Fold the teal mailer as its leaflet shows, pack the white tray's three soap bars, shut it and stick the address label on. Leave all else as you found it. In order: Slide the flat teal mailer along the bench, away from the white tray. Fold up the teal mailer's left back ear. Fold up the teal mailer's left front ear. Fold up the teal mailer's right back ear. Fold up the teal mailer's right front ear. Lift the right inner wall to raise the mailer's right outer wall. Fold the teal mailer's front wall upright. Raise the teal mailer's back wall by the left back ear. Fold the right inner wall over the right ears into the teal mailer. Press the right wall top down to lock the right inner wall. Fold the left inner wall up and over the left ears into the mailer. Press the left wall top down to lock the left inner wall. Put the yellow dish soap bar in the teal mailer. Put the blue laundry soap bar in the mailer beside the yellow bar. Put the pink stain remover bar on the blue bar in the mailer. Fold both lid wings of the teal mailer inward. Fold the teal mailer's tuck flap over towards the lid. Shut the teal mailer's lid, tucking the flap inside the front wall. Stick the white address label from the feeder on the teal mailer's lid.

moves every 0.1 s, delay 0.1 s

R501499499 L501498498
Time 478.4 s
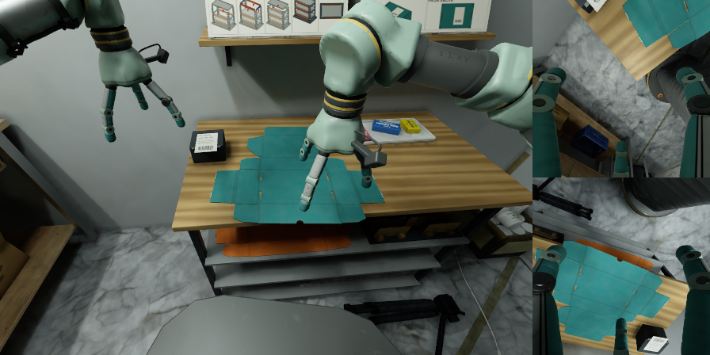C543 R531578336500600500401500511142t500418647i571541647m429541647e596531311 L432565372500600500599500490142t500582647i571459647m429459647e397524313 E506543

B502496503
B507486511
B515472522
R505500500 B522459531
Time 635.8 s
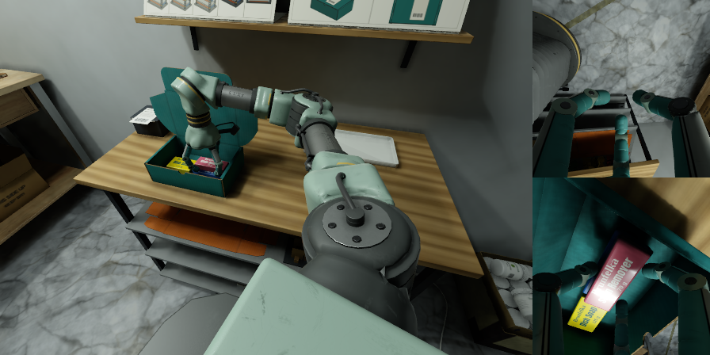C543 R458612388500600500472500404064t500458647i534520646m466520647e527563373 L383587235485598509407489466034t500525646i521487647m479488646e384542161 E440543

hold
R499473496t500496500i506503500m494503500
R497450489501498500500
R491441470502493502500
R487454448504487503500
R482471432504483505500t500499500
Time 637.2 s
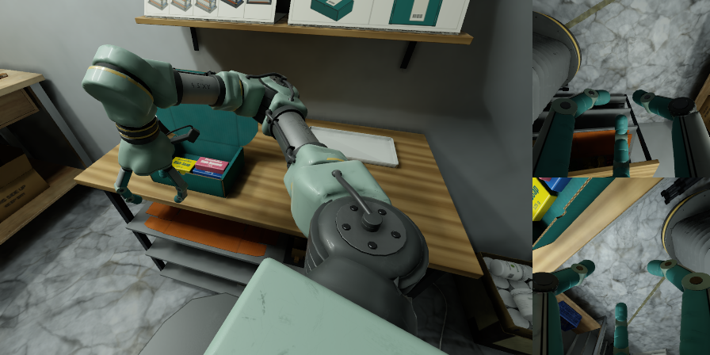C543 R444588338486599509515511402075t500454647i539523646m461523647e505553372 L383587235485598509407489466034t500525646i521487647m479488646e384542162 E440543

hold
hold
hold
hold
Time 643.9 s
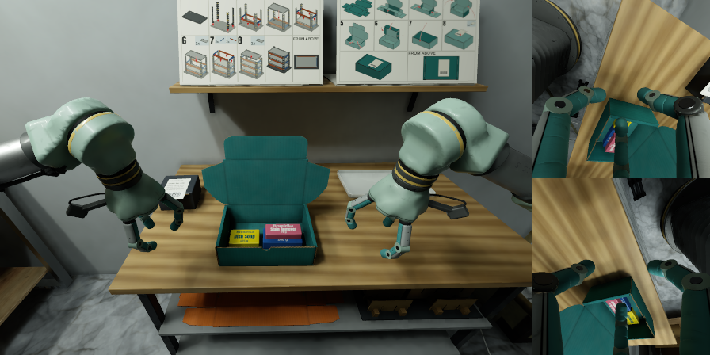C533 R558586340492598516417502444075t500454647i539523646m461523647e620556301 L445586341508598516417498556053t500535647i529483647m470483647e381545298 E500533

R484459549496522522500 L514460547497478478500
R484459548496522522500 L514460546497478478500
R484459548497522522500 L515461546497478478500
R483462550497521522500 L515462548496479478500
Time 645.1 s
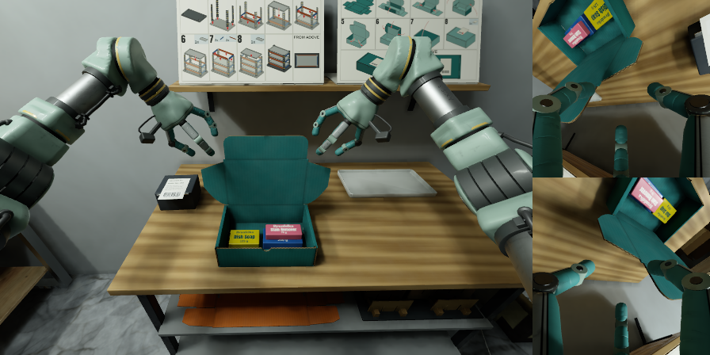C533 R541562391452585520413452492075t500454647i539523646m461523647e588546319 L461562390548585521412548507075t500546646i540477647m461477646e410541317 E500533

hold
hold
hold
R501500499 L501500499
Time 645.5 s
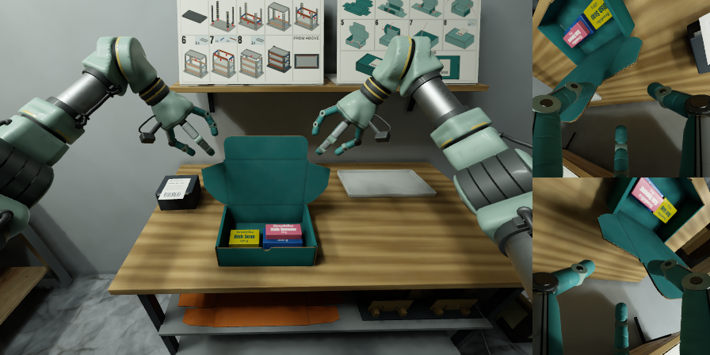C533 R541561391452585521412453492075t500454647i539523646m461523647e588546320 L461562390548585522412548507075t500546646i540477647m461477646e410541317 E500533

R501500498 L501500499
hold
hold
hold
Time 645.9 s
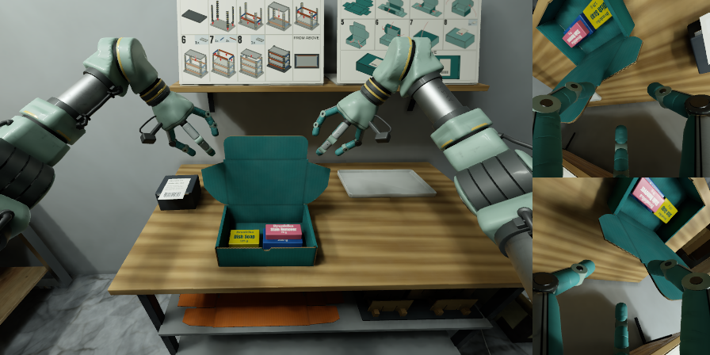C533 R541562391452585521412453492075t500454647i539523646m461523647e589547320 L461562391548585522412548507075t500546646i540477647m461477646e410541317 E500533

R491511499 L511511499
R481523500 L521523500
R473534501499500500500e484529507 L529533500499499500500
R473534501498502500500e483529508 L528534501498498500500
R481525500495510499500 L519524499494490501500
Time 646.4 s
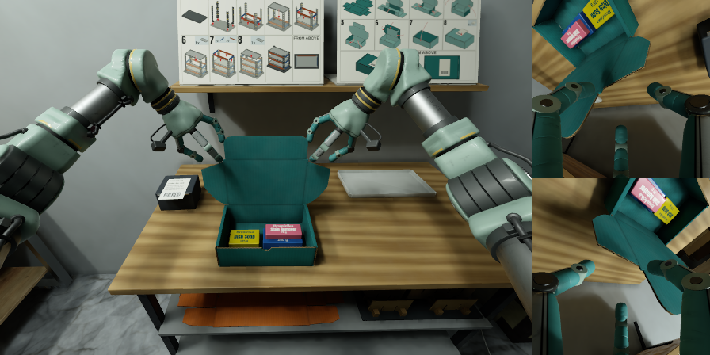C533 R536568391452585521412453492075t500454647i539523646m461523647e587552321 L467568391548585522412547507075t500546646i540477647m461477646e411545319 E500533

R491513498491518498500 L510513498491482502500
R499504497488525497500 L502504497488475503500
R502501496486527498500e491488503 L499501496486473502500
R503501495486526501500 L498501495486474498500
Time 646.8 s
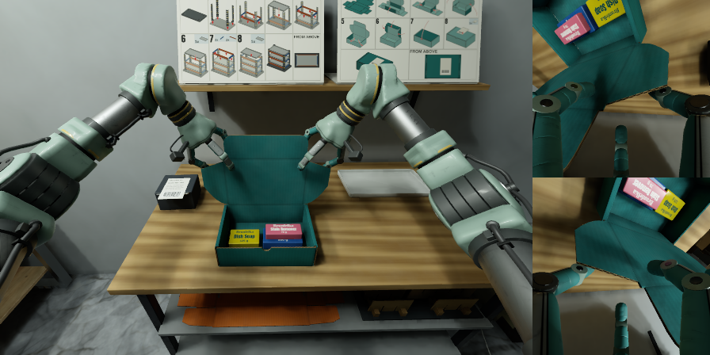C533 R532575391457588521412454511075t500454647i539523646m461523647e583556322 L471575391543588521412546488075t500546646i540477647m461477646e414548320 E500533

R504501494487525506500 L497502493487475494500
R504502492487523510500 L496502492488477490500
R503502492487521513500 L497502492487479487500
R502502492485517516500i498502500 L498502492486483483500i498498500
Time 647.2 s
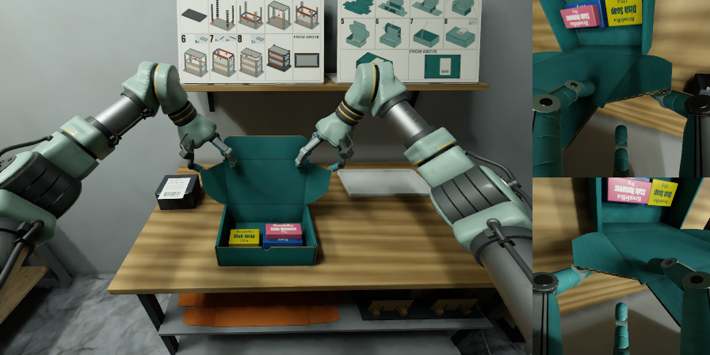C533 R533575390460590519420456539076t500454647i541522646m461523647e584555322 L471575390540590520420544459076t500546646i541478647m461477646e414548320 E500533

R501503493484514519500i497503500 L499502493485486481500i497497500
R500503494484512521500 L500503494485488478500t500501501
R499503494486510523500i496504500 L501503494486490477500i496497500
R498503494488508524500t500499500 L502504494487491476500
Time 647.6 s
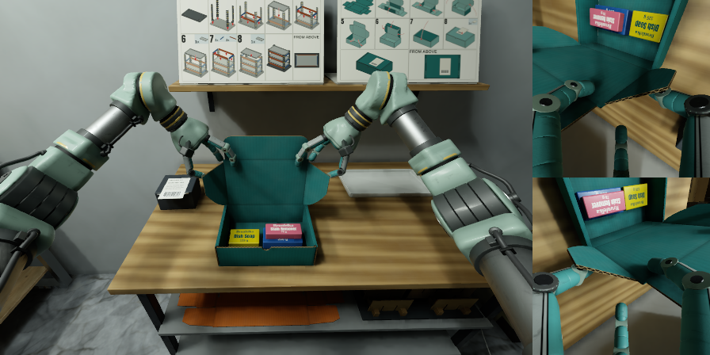C533 R533576388447584513438451562076t500455647i542521647m461523647e586561322 L470576388553584514439549437076t500545646i542478647m461477646e411554319 E500533

R497504494489507525500i497503500 L503503494489493475500t500502500
R497503494492506526500 L504503494492494473500i497497499
R496503495494506527500t500498500 L505503495495494472500t500503500
R496502496497506528500i498502500 L504503495498494472500
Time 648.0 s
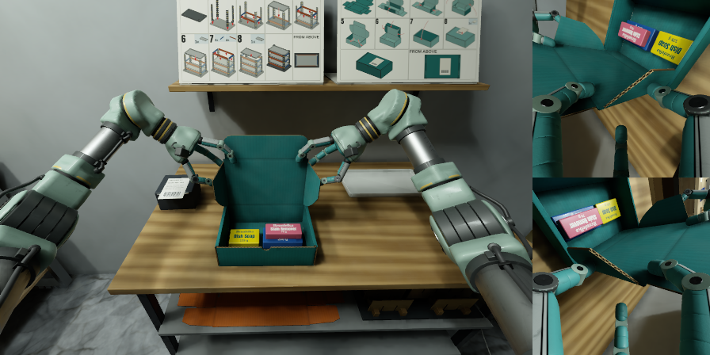C533 R532577386424565507462447575075t500455646i539523647m461523647e587571320 L471577386575565509463553424075t500545647i539477647m461477646e408565318 E500533

R496502496500505528500 L504502496501495472500i499498500
R498501496506500526500i499501500 L502500497506500474500
R499500496512496524500e488531492 L501499497512504476500i501499500
R499498496517495522500i501500500 L501498496517505479500i501501500e512532493
